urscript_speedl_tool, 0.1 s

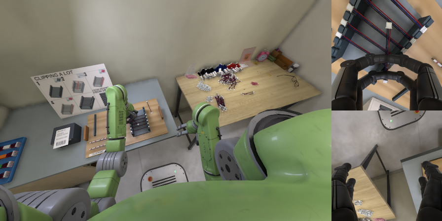R 148 603 228, 0 100 10, -100 0 3, 126, tips 18 -79 144, 18 78 144, -18 78 144, -18 -78 144. L -234 656 347, 0 100 0, -59 0 -81, 0, tips 18 6 129, 18 -6 130, -18 -5 130, -18 5 129. Base. Camera 716, 0 85 53, 100 0 0

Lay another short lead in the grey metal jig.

speedl(in_tool([0.000, 0.000, 0.000, 0.00, 0.00, 0.00]), a=5) # right
rq_move(0) # right
set_thumb([0.000, 0.000, 0.000]) # right
set_index([0.000, 0.000, 0.000]) # right
set_middle([0.000, 0.000, 0.000]) # right
set_ring([0.000, 0.000, 0.000]) # right
speedl(in_tool([-0.002, -0.045, 0.005, -0.02, 0.00, -0.70]), a=5) # left
rq_move(255) # left
set_thumb([0.000, 0.000, 0.000]) # left
set_index([0.000, 0.000, 0.000]) # left
set_middle([0.000, 0.000, 0.000]) # left
set_ring([0.000, 0.000, 0.000]) # left
set_base([0.000, 0.000, 0.00])
